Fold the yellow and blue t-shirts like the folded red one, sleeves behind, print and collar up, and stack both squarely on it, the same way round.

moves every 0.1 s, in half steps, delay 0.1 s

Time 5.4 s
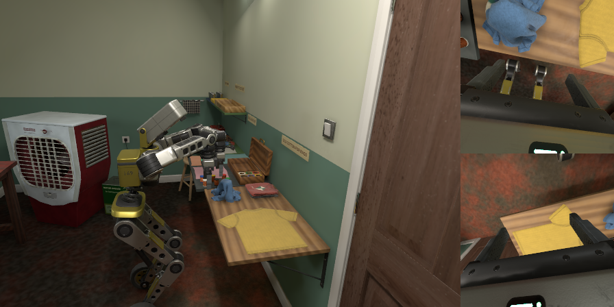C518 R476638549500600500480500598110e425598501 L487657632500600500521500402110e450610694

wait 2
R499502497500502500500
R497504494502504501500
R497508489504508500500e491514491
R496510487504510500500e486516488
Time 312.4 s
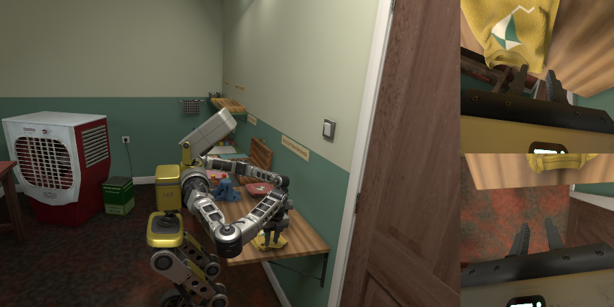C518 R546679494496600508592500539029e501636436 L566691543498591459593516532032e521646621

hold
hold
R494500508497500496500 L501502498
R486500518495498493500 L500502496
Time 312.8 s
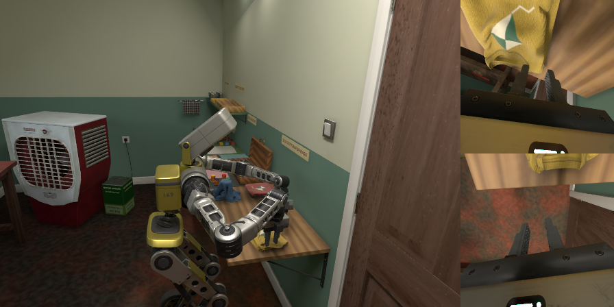C518 R546679494496600508592500539029e501636436 L566691543498591459593516532031e521646621

R481502528494498490500 L499504493
R476504537490500488503 L500506491
R473508547488500485500 L500508491
R473512552487498482500e544510527 L500510491499498502500
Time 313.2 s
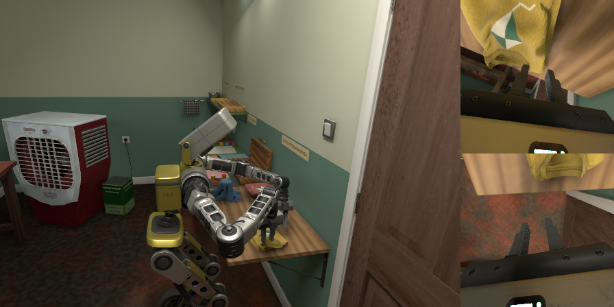C518 R542680500503600503592496540030e504637437 L566691542498591459593516532031e521647620

R475516552487498482500e552512534 L501510489
R479518550485498481500 L501510489
R483520550485498481500 L502512492
R488524550487498482500e565522565 L502512492
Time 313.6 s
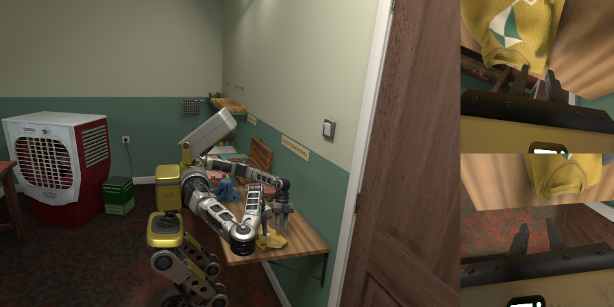C518 R536684512519598491590486542032e519642448 L566694539498591459593517533031e521648617

R493530548485498485500e566508572 L502512492
R498532544484498487500e562496575 L502512492
R500536538485500490500e553494572 L503512495
R502536530486500493500e541496564 L501510494
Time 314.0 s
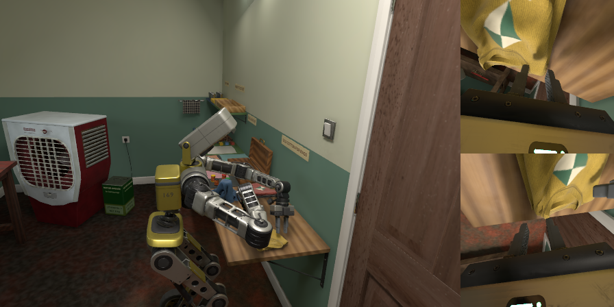C518 R535690522530594481587482545032e532642464 L566697538498591459593517533031e521649615

R504530522488500496500e529498549 L500506496
R503522515492500498500e519496532 L501504498
R503512508
hold
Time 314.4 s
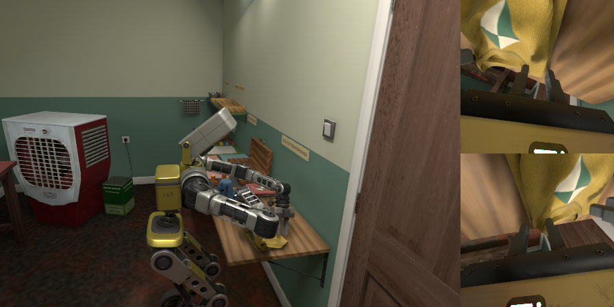C518 R536696526532591474587483546032e536642471 L566698537498591459593517533031e521649615

hold
R500506500 L500504500
R500512500500500500503e502494501 L500510500501500503503
R500518500e504490502 L500516500
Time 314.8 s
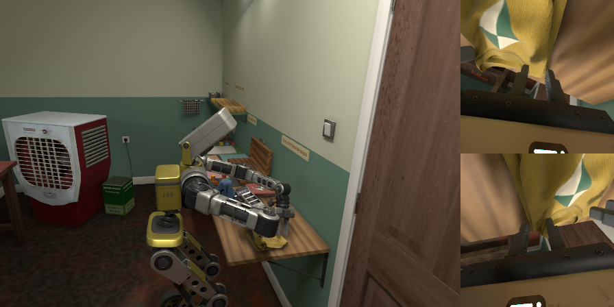C518 R536697527532591473587483546032e536642472 L567699537498591459593517533032e521649614

R502522501e503496499 L500520500
R502526501502498501500e499502502 L499522502
R499528502e498510499 L499522502
R500522500 L500518500
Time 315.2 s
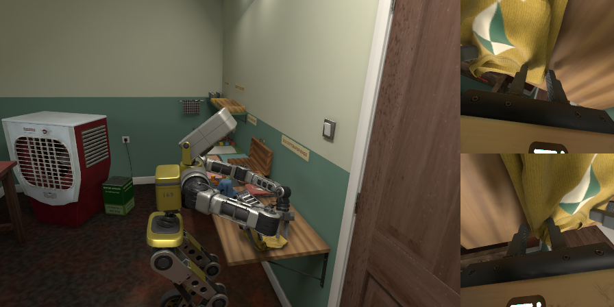C518 R536702527532591474587483547035e537641472 L566703537497591459593518533034e520651613

R500514500 L502512501500500500503
R502506501 L500506500500500500503
hold
hold
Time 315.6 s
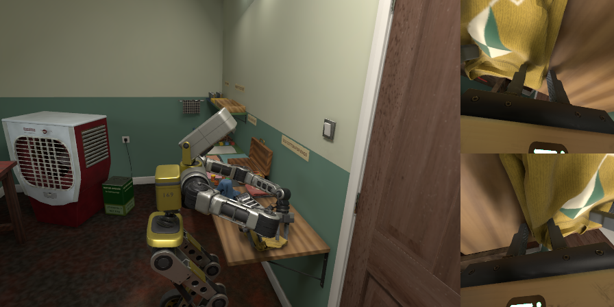C518 R536705527532591474587482547035e536643472 L566705537497591459593518533037e520652613

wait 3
R501504498
R501506498 L501504498
R502508496 L499506497
R504510497 L499506497
